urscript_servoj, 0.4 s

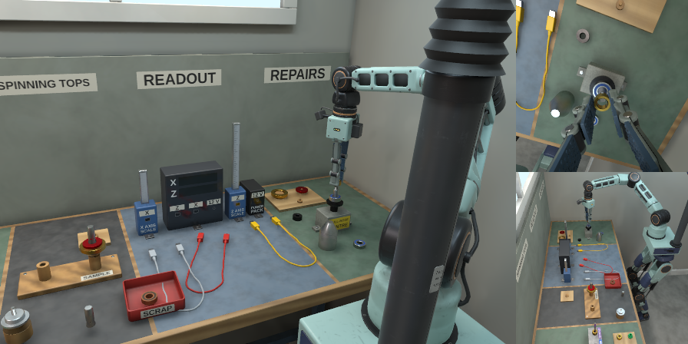R joints 62 59 74 81 124 -82 -23, 553 -217 165, 0 0 -100, 57 -82 0, 23. Torso joints 403. Base. Camera -348 456 621, 84 -39 -38, -41 -91 3
servoj([1.0830, 1.0253, 1.2977, 1.4097, 2.1598, -1.4277, -0.4003])
rq_move(213)
set_torso([0.403])
set_base([0.000, 0.000, 0.0000])

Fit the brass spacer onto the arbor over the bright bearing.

servoj([1.0841, 1.0429, 1.2806, 1.4287, 2.1442, -1.3984, -0.3913])
rq_move(232)
